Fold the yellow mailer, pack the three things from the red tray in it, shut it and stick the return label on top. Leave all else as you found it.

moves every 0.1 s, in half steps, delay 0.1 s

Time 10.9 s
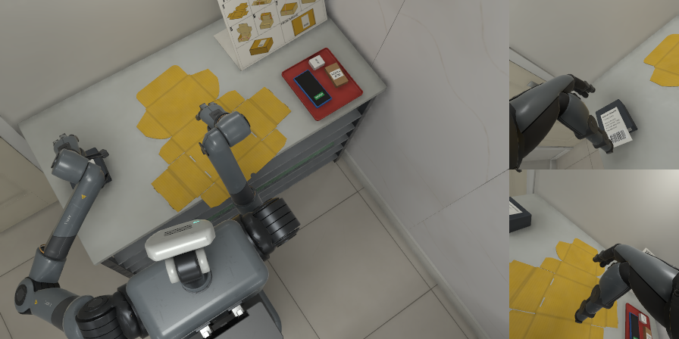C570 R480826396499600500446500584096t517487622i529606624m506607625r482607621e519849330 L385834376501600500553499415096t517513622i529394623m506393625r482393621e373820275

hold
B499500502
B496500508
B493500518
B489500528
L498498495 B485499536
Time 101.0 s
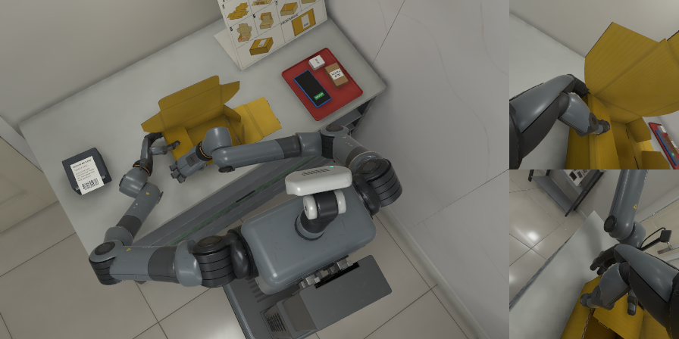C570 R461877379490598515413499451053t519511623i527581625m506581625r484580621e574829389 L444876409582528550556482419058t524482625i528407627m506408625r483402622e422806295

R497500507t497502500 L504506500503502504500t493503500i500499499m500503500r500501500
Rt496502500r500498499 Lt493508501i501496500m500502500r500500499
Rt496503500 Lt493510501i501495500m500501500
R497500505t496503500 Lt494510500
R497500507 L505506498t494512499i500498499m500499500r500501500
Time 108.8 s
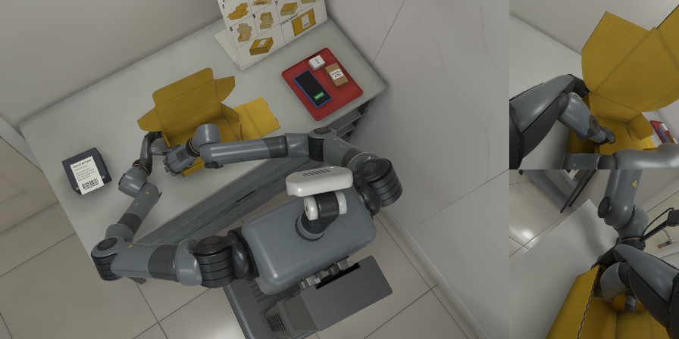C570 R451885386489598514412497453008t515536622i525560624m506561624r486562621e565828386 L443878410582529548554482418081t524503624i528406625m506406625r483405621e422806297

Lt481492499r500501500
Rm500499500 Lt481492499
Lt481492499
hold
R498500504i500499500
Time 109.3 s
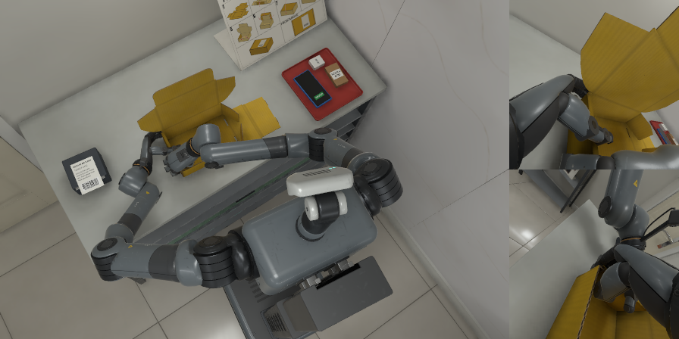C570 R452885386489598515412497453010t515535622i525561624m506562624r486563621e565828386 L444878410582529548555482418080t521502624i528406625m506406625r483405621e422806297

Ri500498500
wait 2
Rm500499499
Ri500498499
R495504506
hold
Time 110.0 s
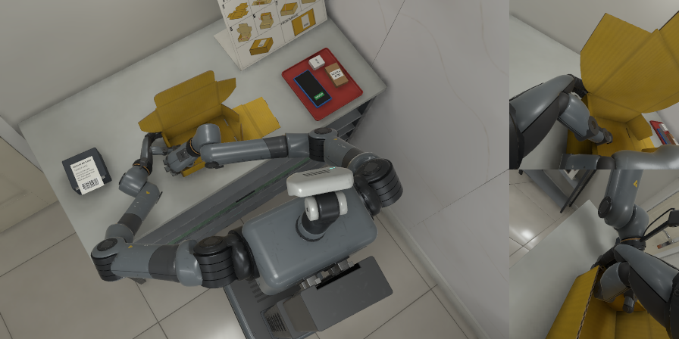C570 R452884386489598515412497453009t515535622i525560624m506561623r486563621e565828387 L444877410582529549555482418079t520502624i528406625m506406625r483405621e422806297

Lt483492499
hold
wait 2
Ri500498499
Rt500495500i500503500m500504500r500504500 L498524495
Rt501493501i501506501m500505501r500505500 L498516495
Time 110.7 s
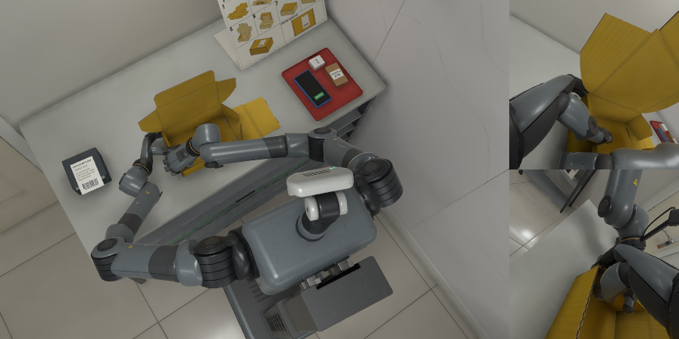C570 R451884386489598515412497453009t515535622i525560623m506561623r486563621e565827387 L444877410582529549555482418079t520501624i528406625m506406625r483405621e422806297

R498500504t501493501i501507501m500505501 L498508495
Rt501495501m500503501 L497500496
L497494496
R498498499 L497488496
Rt500499500m500501500 L497490496t491496499
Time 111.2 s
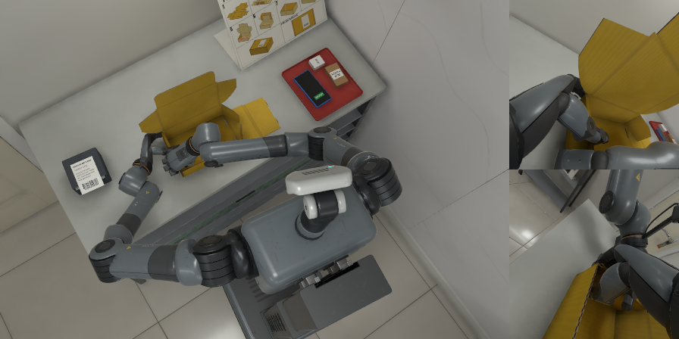C570 R451884386490598514412497453023t516527623i525567624m506567624r486568621e565827387 L444876410582529549555481419076t512499624i528406625m506406625r483405621e422805295

Lt494497499
L498500499t496498499r500502501
Lt497498500
Lt498499500r500503501
Lt500499500
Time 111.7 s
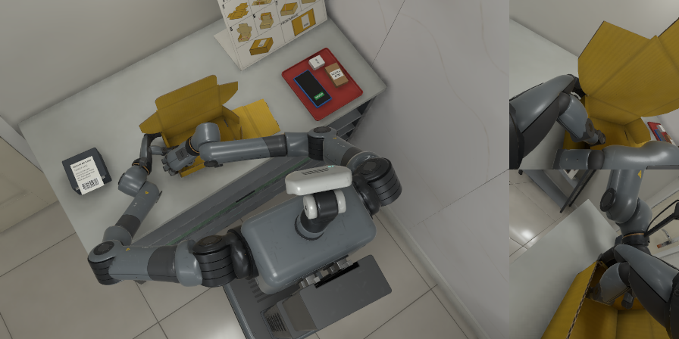C570 R451884386490598514412497453025t516526623i525567624m506568624r486568621e565827387 L444874410582529549555483418077t509499623i528406625m506406625r483405621e421805294

R500500500 Lt501499500
R501500498 Lt502499500r500502500
R502498496 Lt503499501
Lt503499501
Lt503500501
Lt503500500r500500499
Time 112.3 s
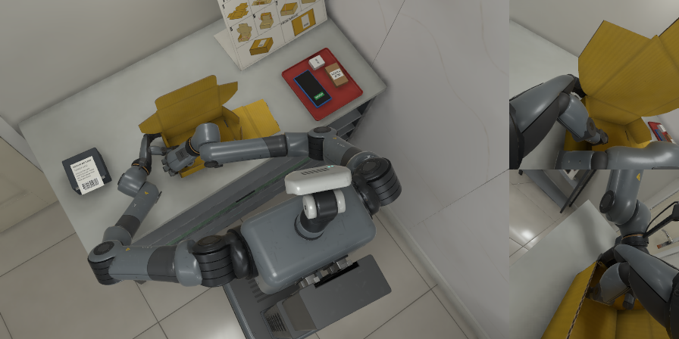C570 R451884386490598514412497453025t516526623i525567624m506568624r486568621e565827387 L443874409582529549555484418077t514499624i528406625m506406625r483407621e421805294

Lt502501500r500499500
hold
Lt500501500r500499500
Rt500499500i500501500m500501500r500501500 Lt500501500
R500474500t500497500i500502500m500502500r500502500 L496500505493500497500
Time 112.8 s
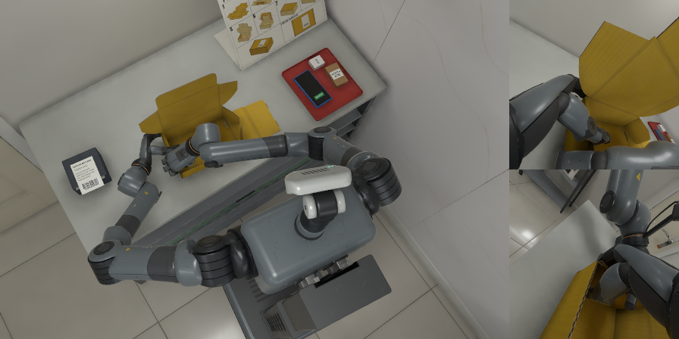C570 R451884386490598514412497453025t516526623i525567624m506568624r486568621e565827387 L443874409582529549555484418078t517500624i528406625m506406625r483406621e422805294

R498434499 L488500512482500492500
R496408498 L469498505480500491500
R500402500i500501500m500501500r500501500 L448496489486500493500
R512424508491510496500t500494500i501506500m500506500r499506500 L435498474
R532458517477528492500t500489500i501512500m500512500r499511500 L430498465
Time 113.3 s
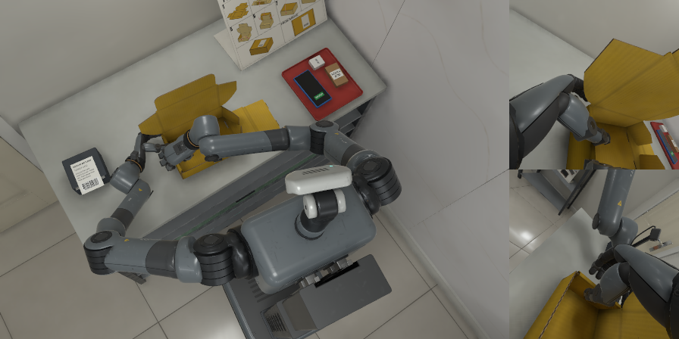C570 R451867386489598514412497453030t516524623i526569624m506570624r485570621e566824391 L437874410584530546553471421079t516501624i528406625m506406625r483406621e419798300

R545482527468540489500t500484500i501516500m500516500r499513500 L429502462
R549490532466544488500t500482500i502517500m500517500r499515500 L429500462
R549490532466544488500t500481500i502517500m500518500r499516500 L454494448498502504500t500495500i499505500m500506500r501506500
R549490532466544488500t501485500i502517500m500518500r498519500 L492484423497504512500t500489500i499511500m500512500r501512500
R550488530468544487500t501485498i501514499m500516500r499517500 L519476407495506520500t500489500i499511500m500512500r501512500
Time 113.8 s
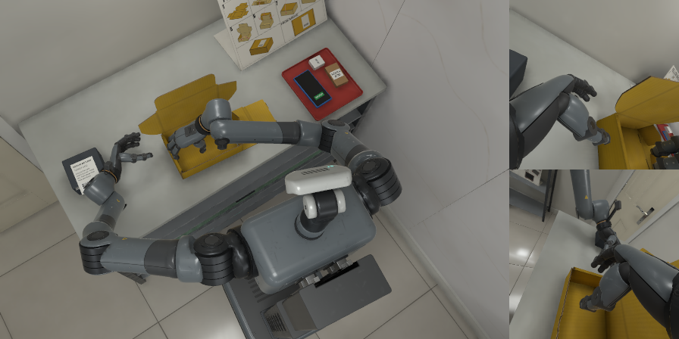C570 R462860392499599489401498486073t516502624i528591625m506592625r484589621e574826392 L420874399584531545553471421077t517500624i528407625m506407625r483407621e418793297

R551488528468544487500 L531470404495506524500t500490500i499511500m500512500r501512500
R553490529468544489500i500504499m500504500r500505500 L550466422493510523500t500490500i499511500m500512500r501512500
R554494532468544489500 L572466445493516523500t500490500i499512500m500512500r501512500
R553496534468546487500 L588466464492520527500t500491500i499512500m500511500r501510500
R553496534468546487500 L595468472489522528500t500490500i499506500m500505500
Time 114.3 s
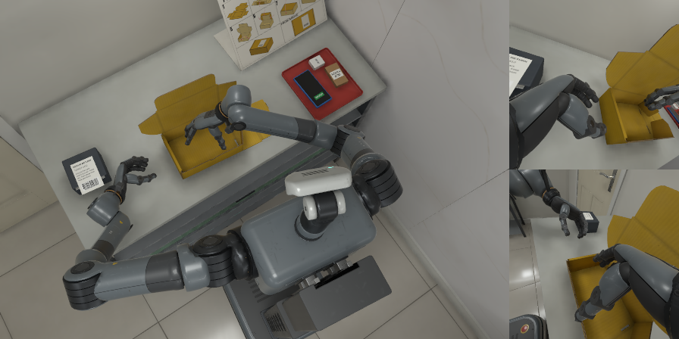C570 R476857399499591460404510526096t517488622i529607623m506607625r482607621e585830389 L430866377579550537553477418041t517484624i526425625m506427625r485427621e417777277

R554494530470546488500 L597476490489524528500t500500499
R554496530470546488500 L600490513490526531500t501492498i499507498m500504499
R554498530468544487500 L596506540489524532500t500498500i500502500m500501500
R555500533468544487500 L585518560488520536500t500496500i500503500m500501500e488564554
R555500533470546488500 L577524571485514537500t501491498i500504499m500503499e490574579
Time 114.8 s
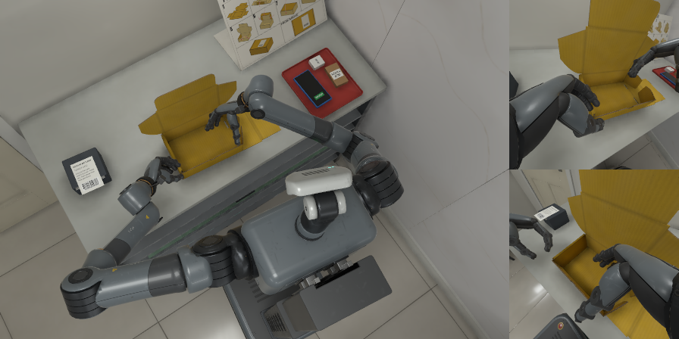C570 R490855407486577438425533558096t517487622i529607623m506607625r482607621e595833385 L455863377567573515540482410023t517474623i525436624m506434624r486433621e418774275

R557500529472548489500e539506483 L573526571479510535500t500499500i500499500m500500499e495570599
R558498527472546489500 L554516554484506525500m500499500
R557498529472546489500 L527508523
R556500526472548489500 L503502504498500504500
R554502525472548489500 L497500496i500499500
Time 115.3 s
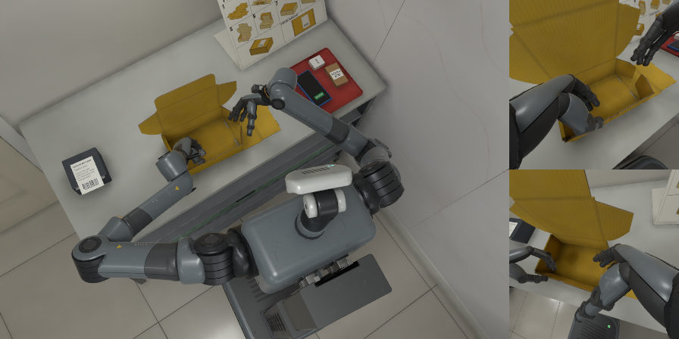C570 R504855415463561430459557571096t517487622i529607623m506607625r482607621e605835380 L470869391547588498536479409022t517473623i525434625m506434624r486433621e417788294

R554506527473548492500
R554510530473548492500
R554512530473548492500
R551512528473548492500
R548514525474548494500
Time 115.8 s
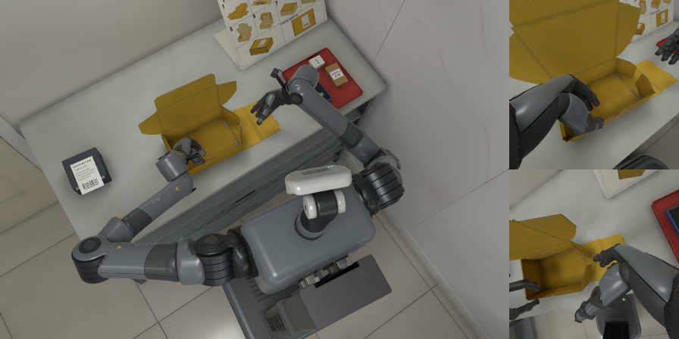C570 R518856423437548438496577564096t517487622i529607623m506607625r482607621e612837373 L470869391547588499536479409023t517473623i525433625m506433624r486433621e417788294

R548514525474550494500
R547516526474550494500
R547518526473548496500
R547518526474548499500
R545518526474550499500
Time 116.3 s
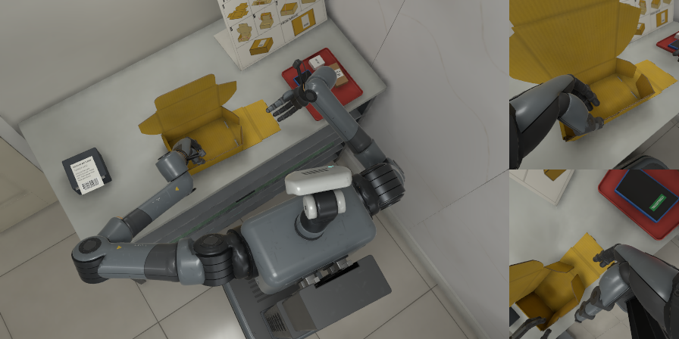C570 R530860431416538462524590537096t517487622i529607623m506607625r482607621e615840366 L470869391547588499536479409023t517473623i525433625m506433624r486433621e417788294

R534512518481538498500
R514506507
hold
R499500502500500500500
hold
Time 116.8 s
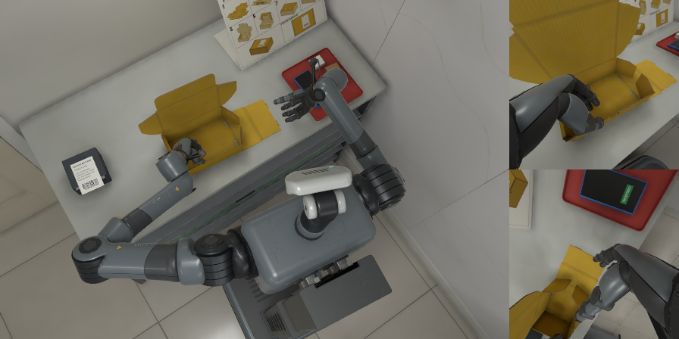C570 R537862435409535480532593518096t517487622i529607623m506607625r482607621e616841361 L470869391547588499536479409023t517473623i525433625m506433624r486433621e417788294

hold
hold
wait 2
Le503518493
Le508538479
Le513554473
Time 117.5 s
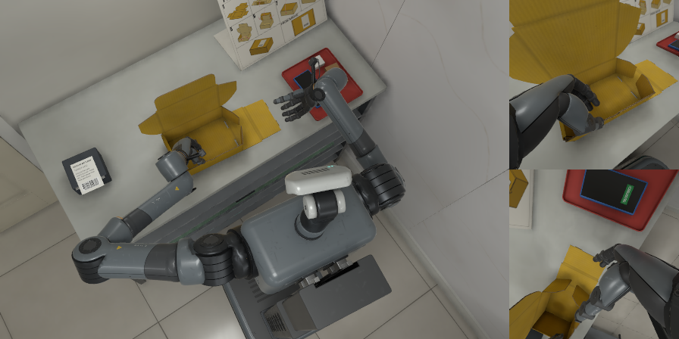C570 R537862436408535480532593518096t517487622i529607623m506607625r482607621e616841362 L470869391547588499536479409023t517473623i525433625m506433624r486433621e417790293

L500500500e517558473
Le522562473
Le526566472
Le532570473
Le540572477
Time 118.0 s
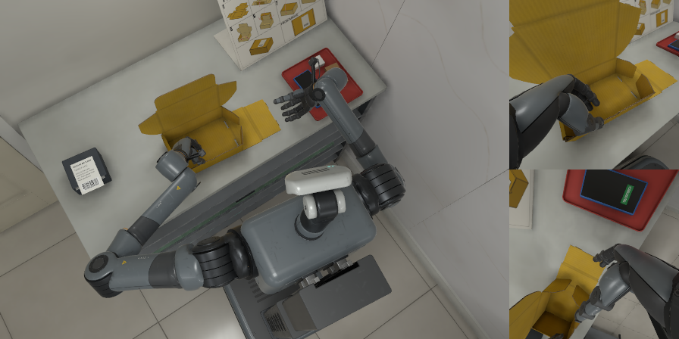C570 R537862436408535480532593518096t517487622i529607623m506607625r482607621e616841362 L470869391547588499536479409023t517473623i525433625m506433624r486433621e422805286

Le548576478
Le555578482
Le562576485
L500502500e571576489
Le578572494
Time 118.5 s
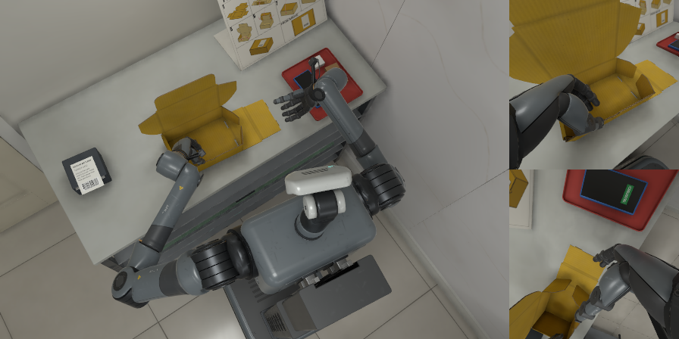C570 R537862436408535480532593518096t517487622i529607623m506607625r482607621e616841362 L470869391547588499536479409023t517473623i525433625m506433624r486433621e435825280

L501500498e569558499
Le539530503
L500500500
hold
hold
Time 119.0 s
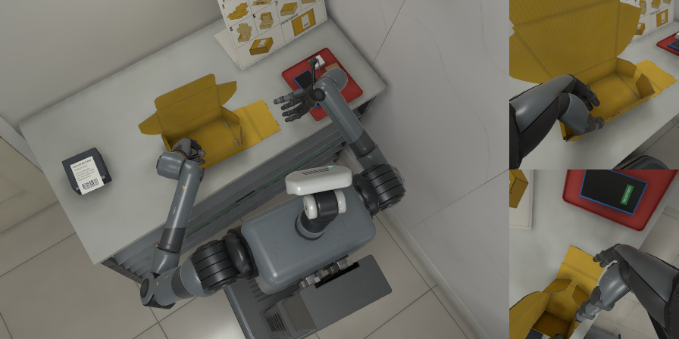C570 R537862436408535480532593518096t517487622i529607623m506607625r482607621e616841362 L470869391547588499536480409023t517473623i525433625m506433624r486433621e448837280

hold
R501500498
hold
hold
hold
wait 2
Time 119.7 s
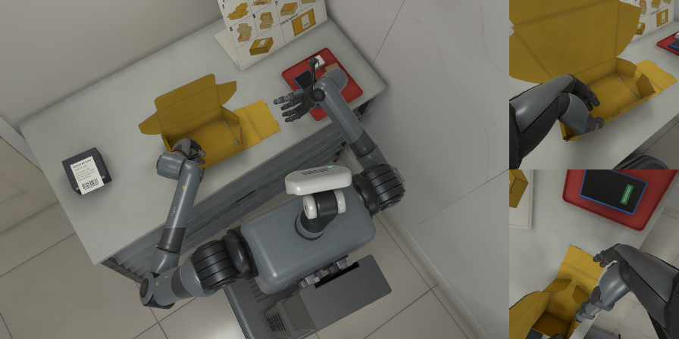C570 R537862435408535480532593518096t517487622i529607623m506607625r482607621e616841361 L470869391547588499536480409023t517473623i525433625m506433624r486433621e448837280

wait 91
L513520495504498502500i500501500m500501500r500501500
L527540490509496504500t500498500m500501500r500502500
L531550490t501493499i500504499m500502500r500502500
L528546497504498502500t500499500i500501500m500500501
L515532500t500495499i500503500m500502500
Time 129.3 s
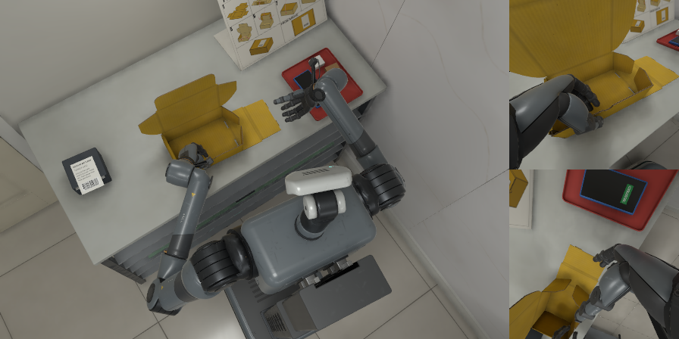C570 R537862435408535480532593518096t517487622i529607623m506607625r482607621e616841361 L475877389545589503538484409018t517470623i525436624m506435624r486435621e453839276

L504512500t499502501i500499501m500501500
hold
Lt500501501i500502500m500503500r500503500
Lt500496500i499506500m500505500r500505500
Lt500495500m500505500r500505500
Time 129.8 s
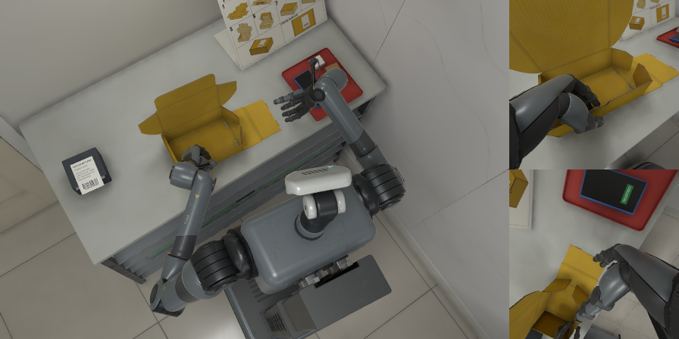C570 R537862435408535480532593518096t517487622i529607623m506607625r482607621e616841361 L476879389545589504539485409017t517470624i525437625m506437625r486436621e455840275

Lt500495500i499506500m500505500r500505500
Lt500495500i499506500m500505500r500505500
Lt500495500i499506500m500505500r500505500
R500500500 Lt500495500i499506500m500506500r500506500
Lt500498500i500503499m500503500r501506500
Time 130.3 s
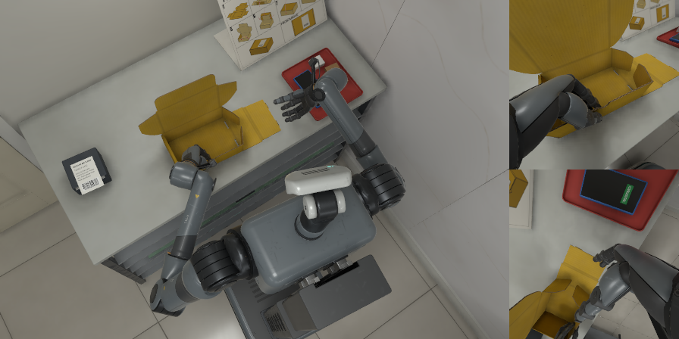C570 R537862435408535480532593518096t517487622i529607623m506607625r482607621e616841361 L476879390545589504539485409002t517463624i524445626m506445625r487444621e455840275

Lt501489496i499508497m500503498r501507500
Lt503478490i499513493m500505496r500504498
L500502500t505469485i499515492m500506496r500505498
L498506504495500497500r500505498
L497508505491500496500t504470486i499517492m500506497r500504498
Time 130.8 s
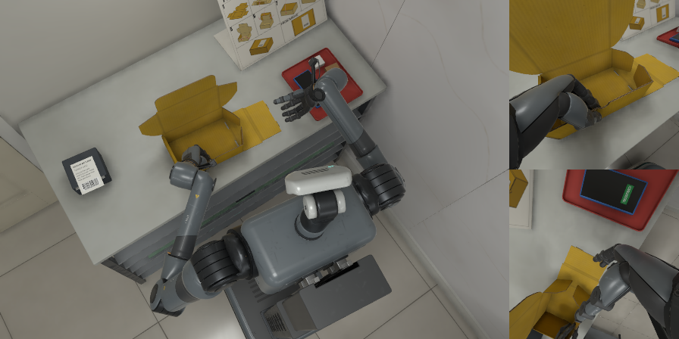C570 R537862436408535480532593518096t517487622i529607623m506607625r482607621e616841362 L476880390545589504539484409000t517462623i524448625m506447623r487448621e455840275

L497508505493500497500r500505498
Lt504471487m500506498
hold
L500508500498500499500
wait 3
R499500502
R498500504
hold
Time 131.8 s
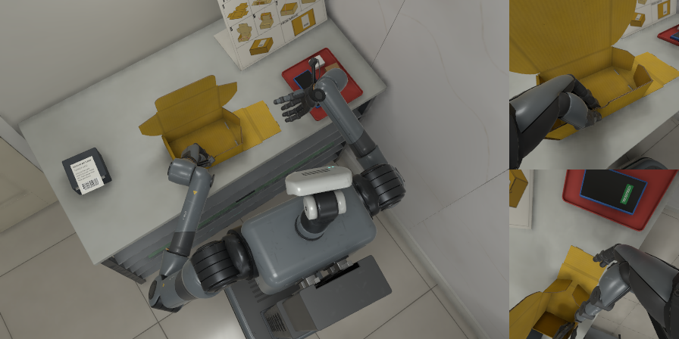C570 R537862435408535480531593518096t517487622i529607623m506607625r482607621e616841362 L476880390546589500538480409000t516462623i524448625m506448624r487449621e454840278

hold
hold
hold
hold
hold
hold
hold
hold
hold
hold
hold
Lt505470486m500504498r500505498
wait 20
Lt506470486m500503499r500506497
hold
R505516503496500509500 L496496503496498494500
R517542506488498521500 L490478507492498485500
R521560508486498525500 L482462509490498478500
